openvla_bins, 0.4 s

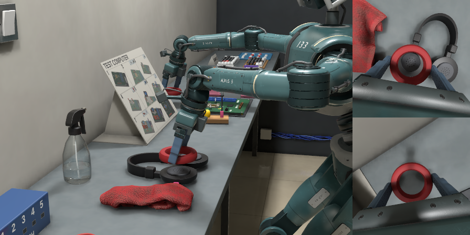R -28 -119 2165, -24 89 40, 52 -23 82, 99. L 5 90 1327, -28 91 32, 24 -25 94, 99. Base. Camera 510, -1 -97 -26

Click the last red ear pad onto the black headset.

128 128 128 128 128 128 185 129 137 131 128 128 128 185 128 128 128
